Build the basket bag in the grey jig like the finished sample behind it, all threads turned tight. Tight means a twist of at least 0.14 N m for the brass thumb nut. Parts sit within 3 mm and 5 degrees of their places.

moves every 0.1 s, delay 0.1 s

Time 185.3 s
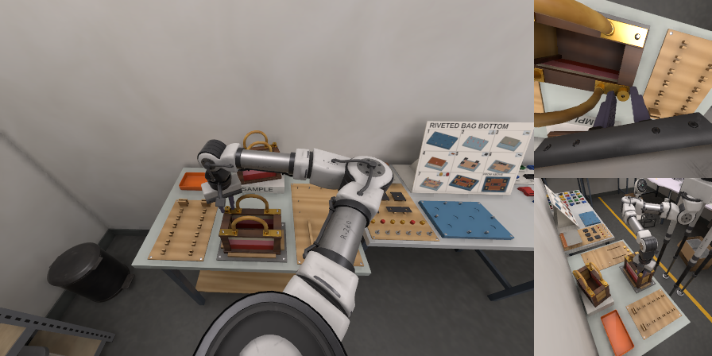C544 R467632347501600501413501450024e553571321

R500501501500463500500
R500500500500484500500
R500500500
hold
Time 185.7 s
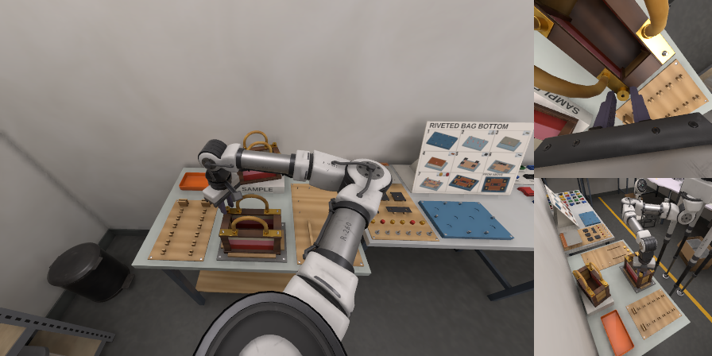C544 R467632347500600500443500418024e553573321

hold
hold
hold
hold
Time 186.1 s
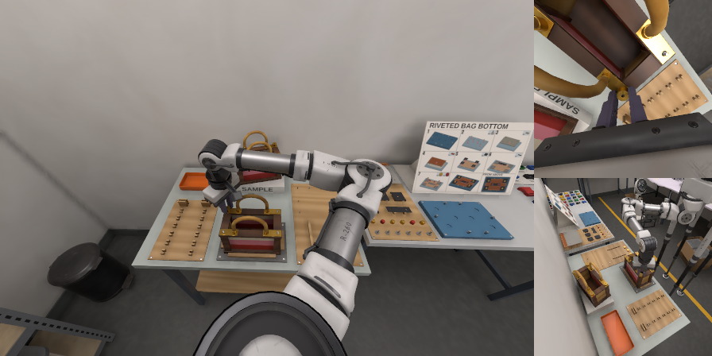C544 R467632347500600500442500418019e553573321

R500500500500523500500
R500500500500546500500
R500500500500558500500
R500500500500559500500
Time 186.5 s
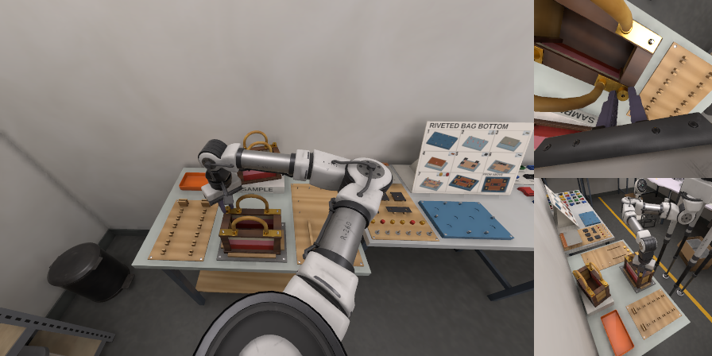C544 R467632347500600500415500448019e553572321

R500500500500560500500e500500500
R500500500500560500500
R500500500500559500500
R500500500500559500500
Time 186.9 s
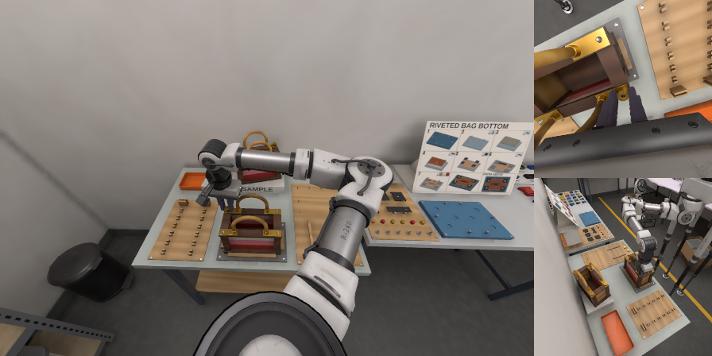C544 R467632347500600500404500528019e553571321

R500500500500559500500
R500500500500560500500
R500500500500560500500
R500500500500560500500
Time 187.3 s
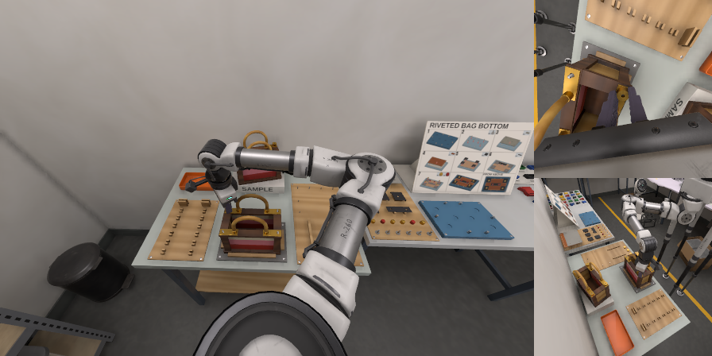C544 R467632347501600500457500590019e553569321

R500500500500559500500e500499500
R500500500500559500500
R500500500500559500500
R500500500500560500500
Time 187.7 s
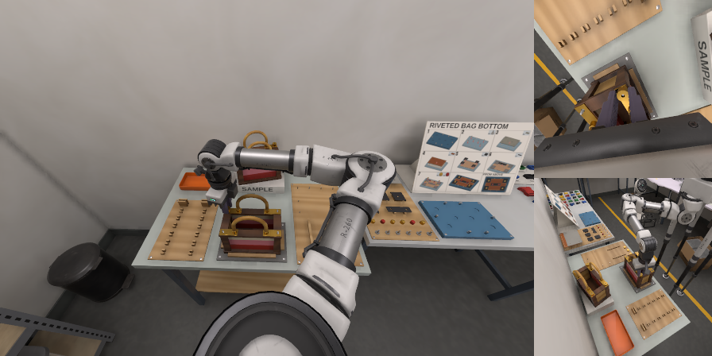C544 R467632347501600500537500593019e553568321

R500500500500560500500
R500500500500559500500
R500500500501559500500
R500500500501559500500e500495499
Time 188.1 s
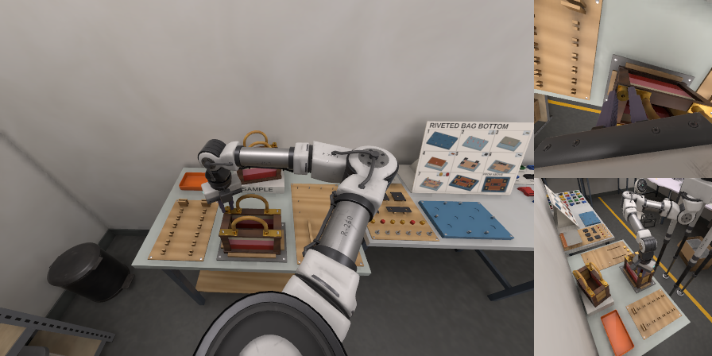C544 R467632347501600500594500535019e552564321

R500500500500560500500
R500501500500560500500
R500501500500560500500
R500501500500559500500
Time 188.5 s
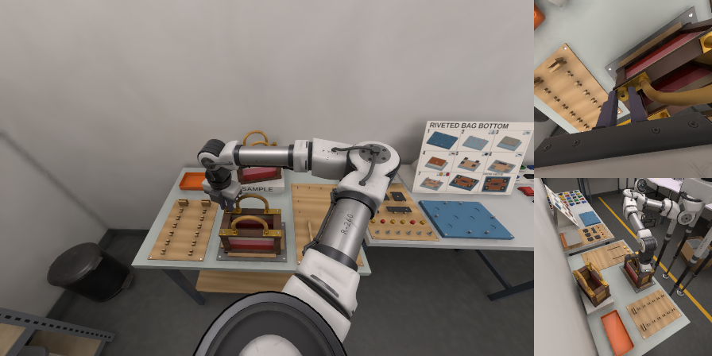C544 R467632347501600500588499453018e552561320

R500501500500559500500
R500501500500556500510e500494499
R500501500500537500506
R500501500500512500500
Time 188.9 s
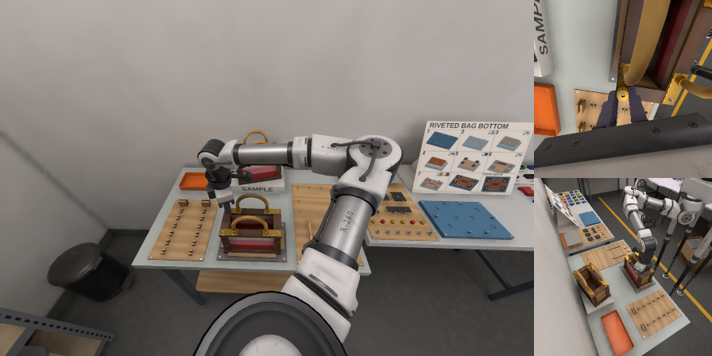C544 R467632347501600500526500403018e551558320

R500501500500481500500
R500500500500457500500
R500499500500444500500
R500500500500442500500
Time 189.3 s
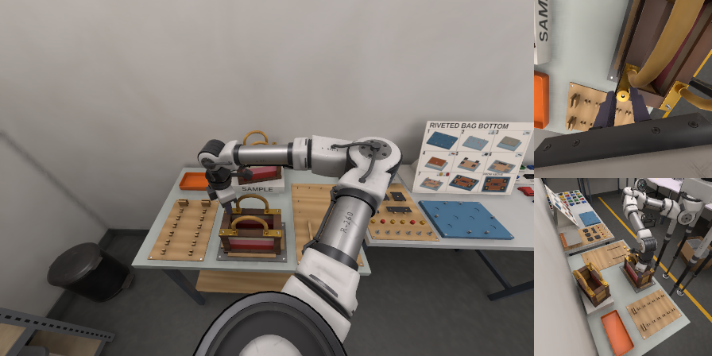C544 R467632347501600500559499419024e551559320

R500500500500442500500
R500500500500442500500
R500500500500442500500
R500500500500442500500
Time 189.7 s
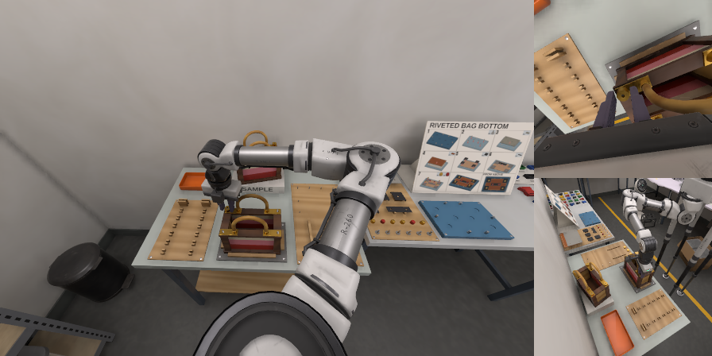C544 R467632347501600500599499487024e552562320

R500500500500443500500
R500500500500443500500e501510501
R500500500500442500500
R500500500500442500500
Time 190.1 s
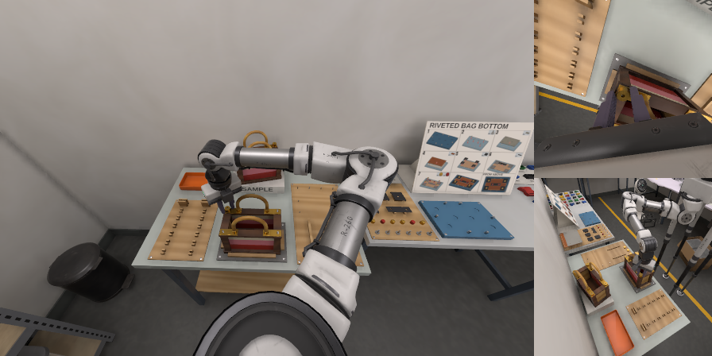C544 R467632347500600500578500563024e552565321

R500500500500442500500
R500500500500442500500
R500500500500442500500
R500500500500443500500
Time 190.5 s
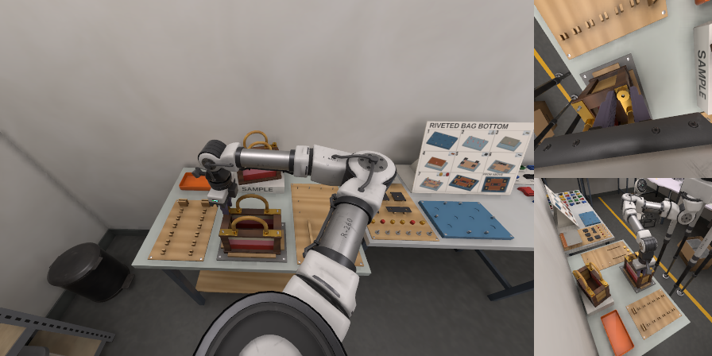C544 R467632347500600500507500600024e553567321

R500500500500443499500
R500500500500442499500
R500500500500442500500
R500500500500442500500
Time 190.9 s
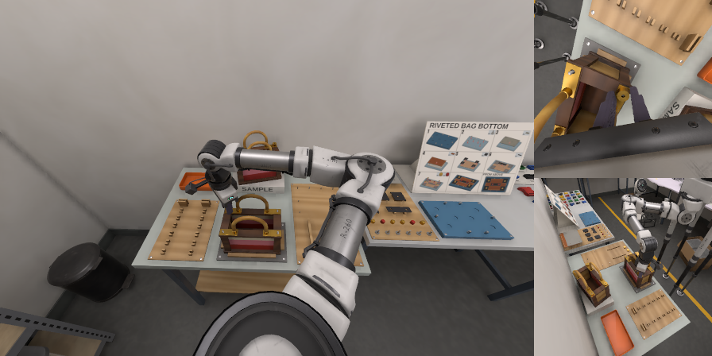C544 R467632347501600500433500574024e553569321

R500500500500442500500e501507500
R500500500499442499500
R500500500499443499500
R500500500500446500485
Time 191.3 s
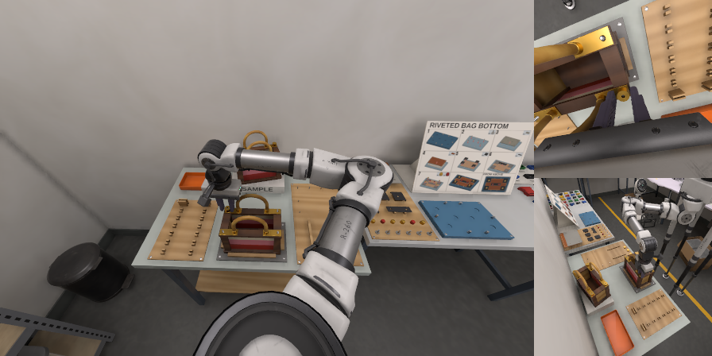C544 R467632347501600500400501502024e553571321

R500500500500464500500
R500500500500485500500
R500500500500497500500
hold
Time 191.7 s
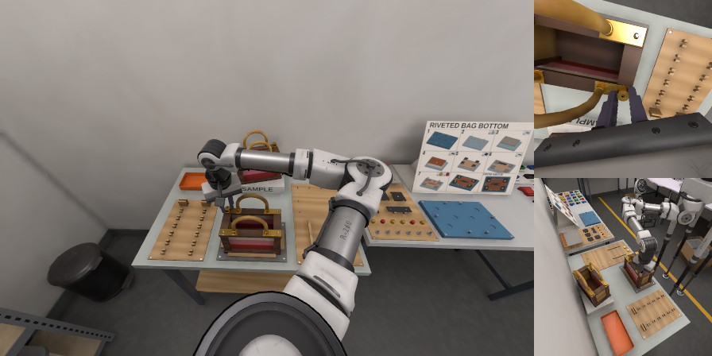C544 R467632347501600500408501461018e553571321

hold
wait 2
R500500500500523500500
R500500500500546500500
R500500500500557500500e500499500
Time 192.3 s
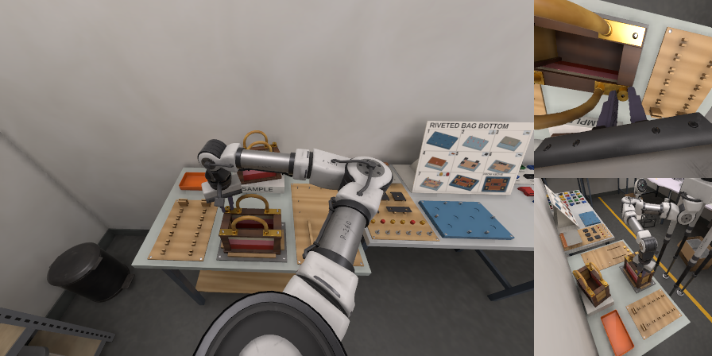C544 R467632347501600500405501470018e553571321

R500500500500558500500
R500500500500558500500
R500500500501558500500
R500501500501558500500
